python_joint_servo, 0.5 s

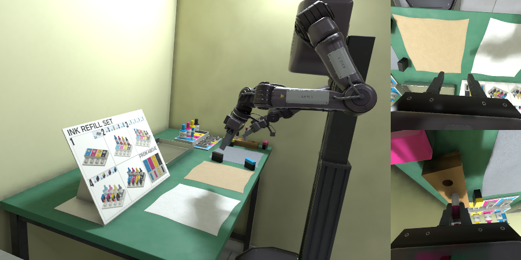R joints -43 15 4 100 4 -14 23, 325 -357 67, 69 -15 -70, 22 98 0, 16. L joints -38 14 10 126 -40 -62 39, 319 252 171, 34 -3 -94, 8 100 0, 55. Torso joints 946. Base. Camera 106 1344 499, 29 -93 -25, -94 -32 9
right.servo_j([-0.755, 0.267, 0.076, 1.747, 0.064, -0.252, 0.408])
right.gripper.move(0.016)
left.servo_j([-0.670, 0.249, 0.173, 2.202, -0.696, -1.080, 0.680])
left.gripper.move(0.055)
torso.move(0.946)
base.move(0.000, 0.000, 0.000)

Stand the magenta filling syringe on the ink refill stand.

right.servo_j([-0.831, 0.262, 0.063, 1.918, 0.077, -0.342, 0.374])
right.gripper.move(0.012)
left.servo_j([-0.670, 0.248, 0.174, 2.202, -0.698, -1.080, 0.680])
